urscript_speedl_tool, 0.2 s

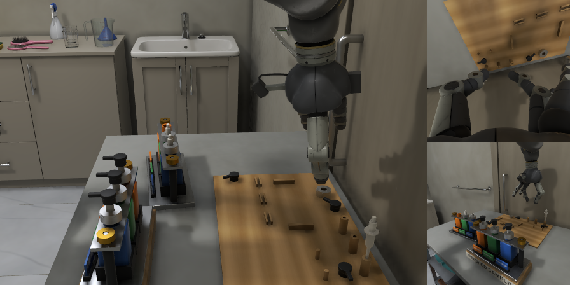R 182 342 668, 15 99 2, 25 -5 97, 41, tips 0 -33 176, 30 124 157, 0 31 178, -30 123 159. Camera 537, 0 42 91, 100 0 0

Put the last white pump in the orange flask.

speedl(in_tool([-0.217, -0.120, 0.031, -0.07, -0.10, -0.27]), a=5)
rq_move(187)
set_thumb([0.000, 0.000, 0.000])
set_index([0.000, 0.000, 0.000])
set_middle([0.000, 0.000, 0.000])
set_ring([0.000, 0.000, 0.000])
